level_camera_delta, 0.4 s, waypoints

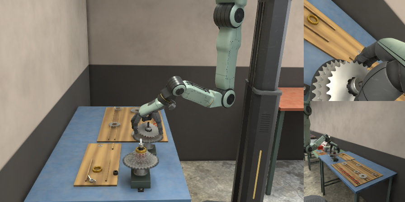R -6 546 1266, 1 99 14, -99 -1 11, 100, tips 19 -6 149, 31 111 150, 8 115 150, -13 51 70. Base. Camera 678, 1 30 95, 100 -2 0

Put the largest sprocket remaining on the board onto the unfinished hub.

R500506500500500500483t500504500i499498500m500498500r500499501 B500500500
